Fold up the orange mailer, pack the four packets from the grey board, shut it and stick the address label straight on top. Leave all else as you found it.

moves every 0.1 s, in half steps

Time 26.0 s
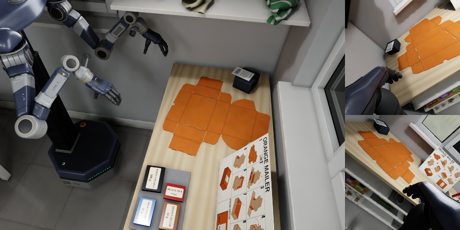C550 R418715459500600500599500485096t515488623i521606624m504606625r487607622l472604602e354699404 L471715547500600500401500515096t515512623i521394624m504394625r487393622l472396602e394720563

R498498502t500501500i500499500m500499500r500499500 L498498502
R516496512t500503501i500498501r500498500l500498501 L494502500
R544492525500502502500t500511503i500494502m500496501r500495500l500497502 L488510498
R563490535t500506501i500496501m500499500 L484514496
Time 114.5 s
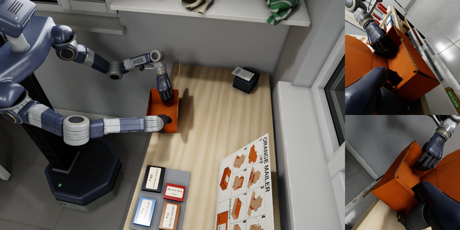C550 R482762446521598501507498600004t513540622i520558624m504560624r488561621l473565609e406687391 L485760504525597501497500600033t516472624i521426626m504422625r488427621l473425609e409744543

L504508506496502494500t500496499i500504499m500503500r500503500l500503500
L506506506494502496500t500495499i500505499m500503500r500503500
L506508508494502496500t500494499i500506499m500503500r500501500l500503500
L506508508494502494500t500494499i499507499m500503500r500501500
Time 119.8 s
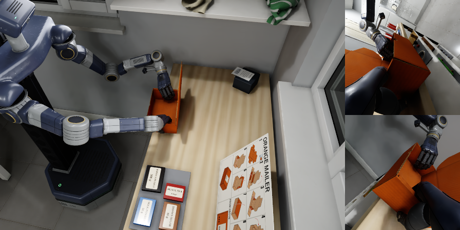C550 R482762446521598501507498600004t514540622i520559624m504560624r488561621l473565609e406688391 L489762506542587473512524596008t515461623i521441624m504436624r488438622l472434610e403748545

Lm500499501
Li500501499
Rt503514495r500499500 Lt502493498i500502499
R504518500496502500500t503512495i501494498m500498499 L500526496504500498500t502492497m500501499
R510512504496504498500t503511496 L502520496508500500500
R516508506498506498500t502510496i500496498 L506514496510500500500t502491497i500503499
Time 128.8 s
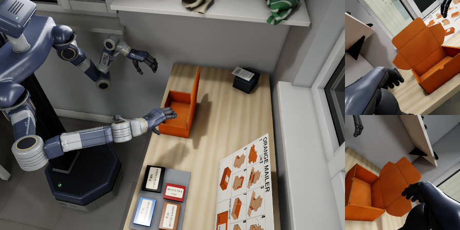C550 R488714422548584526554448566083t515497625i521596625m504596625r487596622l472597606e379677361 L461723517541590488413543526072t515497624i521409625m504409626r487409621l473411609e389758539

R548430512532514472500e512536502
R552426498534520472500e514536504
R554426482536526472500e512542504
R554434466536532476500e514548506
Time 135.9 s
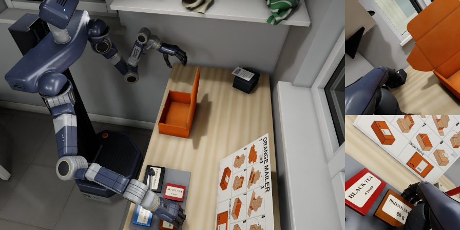C550 R493761339500600500598500481066t515508625i521588626m504589625r487588622l473587609e396722372 L501723530540591487414542527072t515497624i521409625m504409626r487409621l473411609e430758553

Rt501516499i500489500m500494500l500497500
Rr500499500
Rt500516499
hold
R498494502e500492496
R498478502e500484492
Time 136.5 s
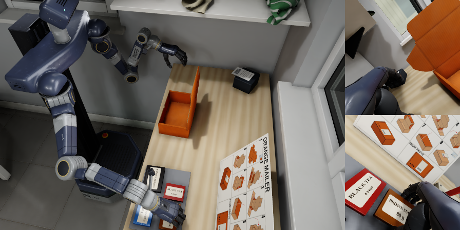C550 R493760339500600500598500481065t516508625i521588626m504588625r487589622l473584609e396722371 L501723530540591487414542527072t515497624i521409625m504409626r487409621l473411609e430758553

R498460502
R498442502
R500430504
R500422504
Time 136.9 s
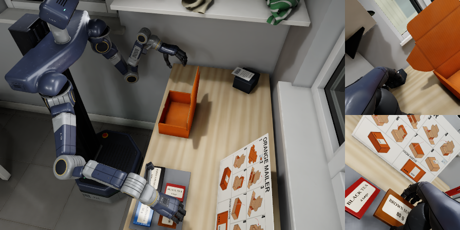C550 R493747339500600500598500481065t515508625i521588626m504588625r487589622l473584609e396717369 L501723530540591487414542527072t515497624i521409625m504409626r487409621l473411609e430758553

R498422510
R498448544500502496500e488490494
R496480582498506490500e472522500
R496496600498508490500e472536506
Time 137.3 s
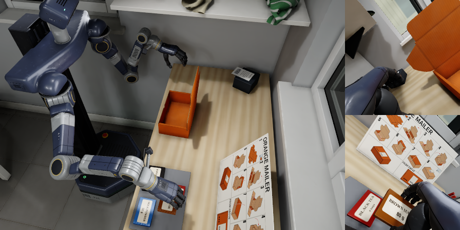C550 R493738351505600499597495478065t515508625i521588626m504588625r487589622l473584609e394715368 L501723530540591487414542527072t515497624i521409625m504409626r487409621l473411609e430758553

R497496602500508490500e482532508
R496494600500506490500
R496494602500506490500
R497496602500508490500
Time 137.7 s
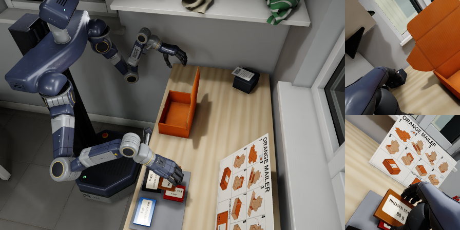C550 R492737374513599498595487472065t515508625i521588626m504588625r487589622l473584609e390723370 L501723530540591487414542527072t515497624i521409625m504409626r487409621l473411609e430758553

R496496602500508490500e510522514
R496494600498508490500e516516512
R496494600498508490500e526516516
R496496600500506490500e534516520
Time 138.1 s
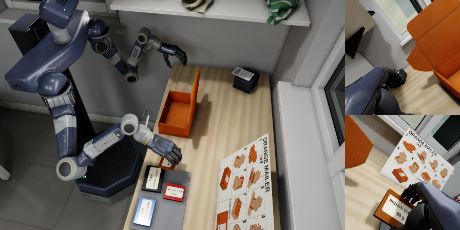C550 R492736396521598495592479467065t515508625i521588626m504588625r487589622l473584609e394727374 L501723530540591487414542527072t515497624i521409625m504409626r487409621l473411609e430758553

R498496600500506490500e542512522
R500496600500506492500e554506524
R502494600e564498526
R508494598500498504500e576486530
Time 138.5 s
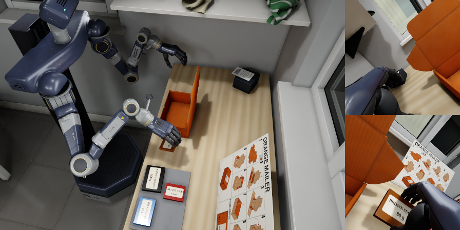C550 R493736418525597495590475464065t515508625i521588626m504588625r487589622l473584609e405729379 L501723530540591487414542527072t515497624i521409625m504409626r487409621l473411609e430758553

R516496596500494512500e584474534
R518496596502492514500e584472542
R518494598502490514500e578474548
R516494598502490514500e574474556
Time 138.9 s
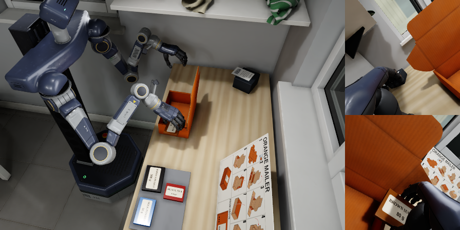C550 R497735440515599497594485470065t515508625i521588626m504588625r487589622l473584609e424723388 L501723530540591487414542527072t515497624i521409625m504409626r487409621l473411609e430758553

R516494598502492514500e568474560
R516496596502492512500e562474564
R518496596502490512500e556474568
R518494596502490512500e550474574
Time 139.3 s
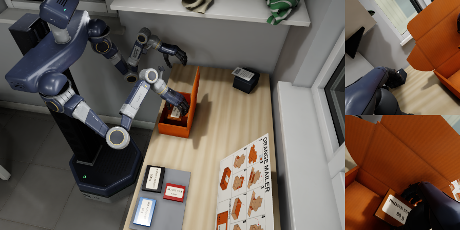C550 R501735462504600499597496476065t515508625i521588626m504588625r487589622l473584609e438717403 L501723530540591487414542527072t515497624i521409625m504409626r487409621l473411609e430758553

R514494590502492512500e542474572
R508496554e524484544
R502498516
hold
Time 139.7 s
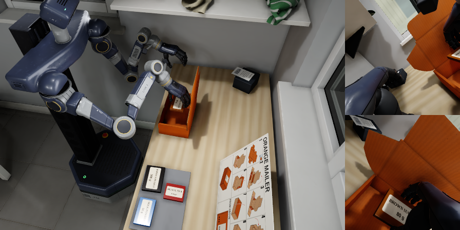C550 R503734472500600499598500478065t515508625i521588626m504588625r487589622l473584609e444713413 L501723530540591487414542527072t515497624i521409625m504409626r487409621l473411609e430758553

hold
hold
hold
R496498498
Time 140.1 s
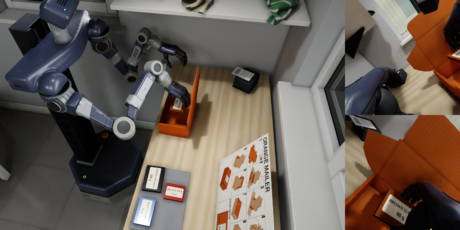C550 R503734472500600500598500478065t515508625i521588626m504588625r487589622l473584609e444714413 L501723530540591487414542527072t515497624i521409625m504409626r487409621l473411609e430758553

R496500496
R498500496
hold
hold
hold
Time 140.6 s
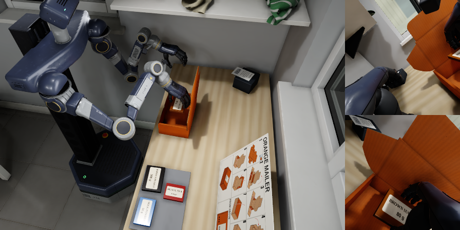C550 R503735471500600500598500478065t515508625i521588626m504588625r487589622l473584609e444714412 L501723530540591487414542527072t515497624i521409625m504409626r487409621l473411609e430758553

R498534500
R498570500
R498576498
R498568498e482532492
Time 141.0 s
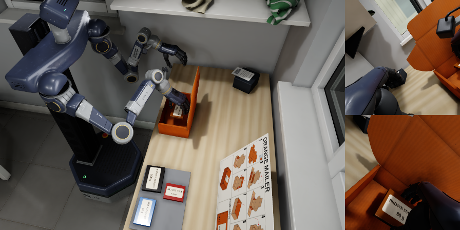C550 R503749471500600500598500478065t515508625i521588626m504588625r487589622l473584609e441721412 L501723530540591487414542527072t515497624i521409625m504409626r487409621l473411609e430758553

R498564500500500500500e484526494
R498556500e484526498
R496544498e488520498
R496532498t499516499i499490500m500495499r501498500
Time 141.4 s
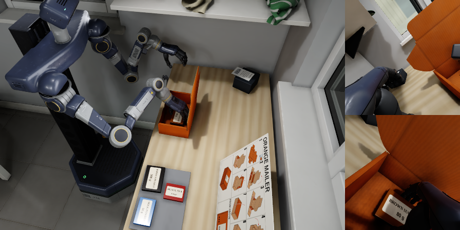C550 R503760471500600500598500479065t515508625i521588626m504588625r487589622l473584609e437726411 L501723530540591487414542527072t515497624i521409625m504409626r487409621l473411609e430758553

R498516500
Rt499512499i499492500m500496499r501499500
Rt500504500i500497500m500499500r500499500
Rt501499500i501501500m500501500r499501500l500501500
Rt501498500i501503500m500502500r499503500l500503500
Rm500502500
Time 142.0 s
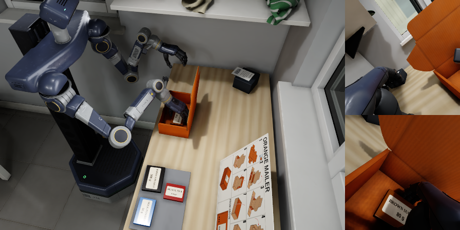C550 R503762471500600500598500478069t515505625i521590626m504590625r487590622l473587609e437727411 L501723530540591487414542527072t515497624i521409625m504409626r487409621l473411609e430758553

Ri500501500
Rt500497500i500502500m500503500r500503500
Rl500501500
Ri500502500l500503500
Rt500498500l500505499
Rt500496500i500504500m500503500r500503500l500507498
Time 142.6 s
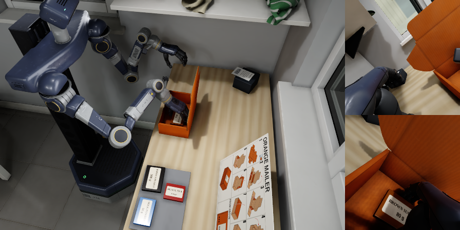C550 R503762471500600500598500478076t515502625i521592626m504593625r487594622l473592608e437727411 L501723530540591487414542527072t515497624i521409625m504409626r487409621l473411609e430758553

Rt500496500l500506498
Rl500504498
hold
Rt500499500
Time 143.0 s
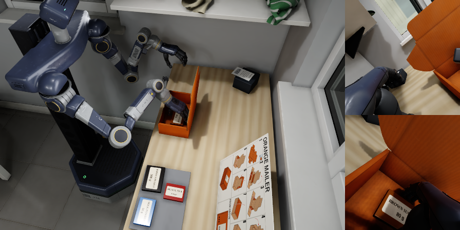C550 R503762471500600500598500478083t515498625i521596626m504595625r487596622l472597606e437727411 L501723530540591487414542527072t515497624i521409625m504409626r487409621l473411609e430758553

hold
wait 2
R498476498
R498450498
R498428500
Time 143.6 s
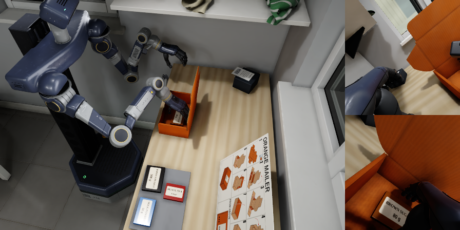C550 R503756471500600500598500478083t515498625i521596626m504596625r487596622l472597606e438725411 L501723530540591487414542527072t515497624i521409625m504409626r487409621l473411609e430758553

R498414500e524456504
R498408500e524450504
R496414494e520454502
R486450458
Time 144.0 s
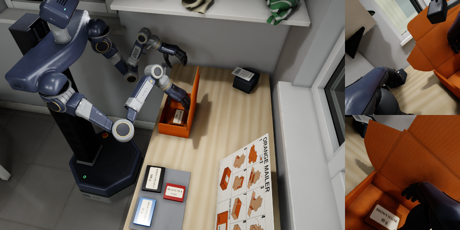C550 R503737471500600500598500478083t515498625i521596626m504596625r487596622l472597606e443715412 L501723530540591487414542527072t515497624i521409625m504409626r487409621l473411609e430758553

R476486420
R472502402
R470504402500498500500e448520428
R472504406e444516432
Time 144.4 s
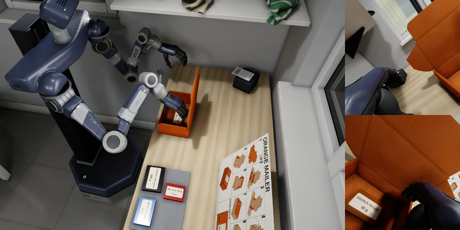C550 R497736451501600500598499479083t515498625i521596626m504596625r487596622l472597606e433719397 L501723530540591487414542527072t515497624i521409625m504409626r487409621l473411609e430758553

R472502406e440518440
R472502406e436520446
R472504406e434518450
R472504406500498502500
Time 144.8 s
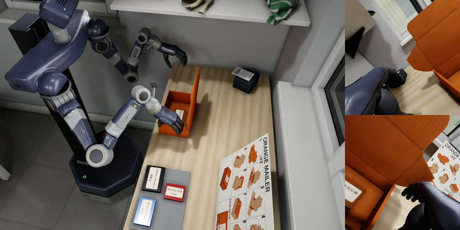C550 R491737430501600500598499479083t515498625i521596626m504596625r487596622l472597606e419723384 L501723530540591487414542527072t515497624i521409625m504409626r487409621l473411609e429758553

R472502406
R472502404
R472502406e434512472
R472502406e436508474
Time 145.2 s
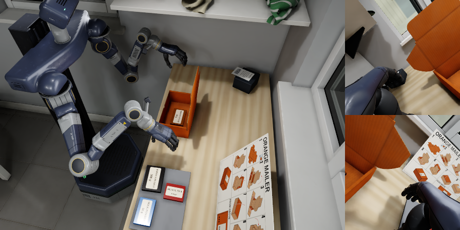C550 R485738409500600500598500480083t515498625i521596626m504596625r487596622l472597606e403727377 L501723530540591487414542527072t515497624i521409625m504409626r487409621l473411609e429758553

R474502406e438508480
R474502406500500500500e442508486
R472502406e448506490
R472502406500498500500e452504492
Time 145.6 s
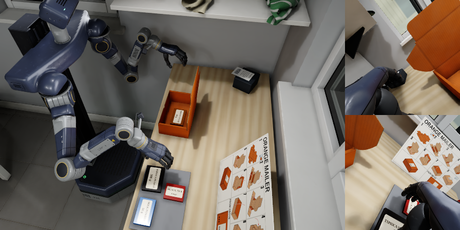C550 R479738388500600500598500481083t515498625i521596626m504596625r487596622l472597606e390729374 L501723530540591487414542527072t515497624i521409625m504409626r487409621l473411609e429758553

R472502406e458500492
R472504408e464498492
R472502408e470494492
R474502406e474492494
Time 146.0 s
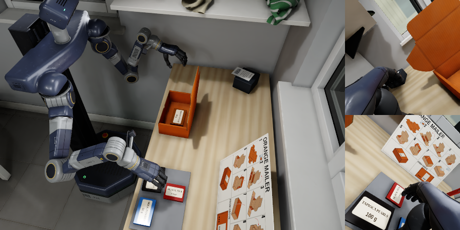C550 R473739366500600500598500482083t515498625i521596626m504596625r487596622l472597606e382728372 L501723530540591487414542527072t515497624i521409625m504409626r487409621l473411609e430758553

R472502406e480490494
R472502408e484486492
R474500414498498500500
R484500448
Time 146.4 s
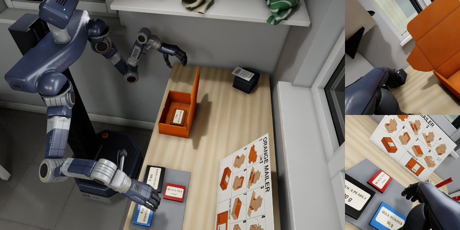C550 R467740345500600500598500482083t515498625i521596626m504596625r487596622l472597606e378725370 L501723530540591487414542527072t515497624i521409625m504409626r487409621l473411609e429758553

R494498486
hold
hold
hold
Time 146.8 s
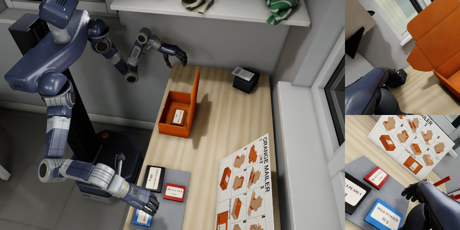C550 R467740343500600500598500483083t515498625i521596626m504596625r487596622l472597606e378725370 L501723530540591487414542527072t515497624i521409625m504409626r487409621l473411609e429758553

hold
hold
R500498504
hold
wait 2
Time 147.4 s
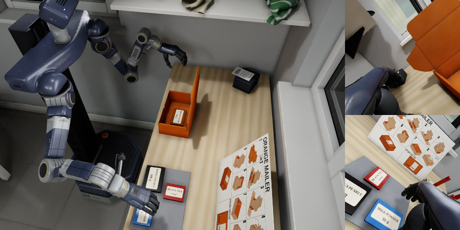C550 R467740344500600500598500483083t515498625i521596626m504596625r487596622l472597606e378725370 L501723530540591487414542527072t515497624i521409625m504409626r487409621l473411609e429758553

R498540502
R498580502
R498580502
R498560502e490526516
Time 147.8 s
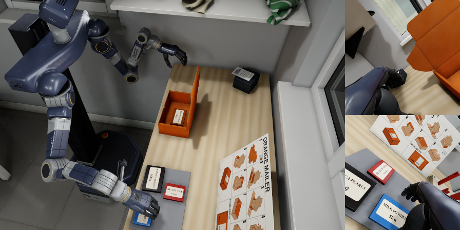C550 R467753344500600500598500483083t515498625i521596626m504596625r487597622l472597606e376732375 L501723530540591487414542527072t515497624i521409625m504409626r487409621l473411609e429758553

R498542502
R498530502
R498514502
R498504502
